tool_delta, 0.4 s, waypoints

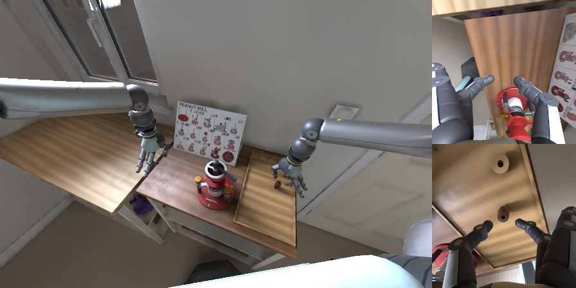R 314 612 364, -1 100 1, 74 2 -67, 40, tips 0 -29 145, 23 99 132, 0 28 147, -23 101 131. L -254 515 417, 0 100 0, 51 0 86, 34, tips 0 27 145, 23 -101 131, 0 -25 147, -23 -101 130. Base. Camera 699, 0 71 70, 100 0 0

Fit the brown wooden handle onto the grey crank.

R500500538499500499501t500500500i500504496m500500500r500502498 L500500500500500500499t500500500i500498498m500500500r500498499 B500500500
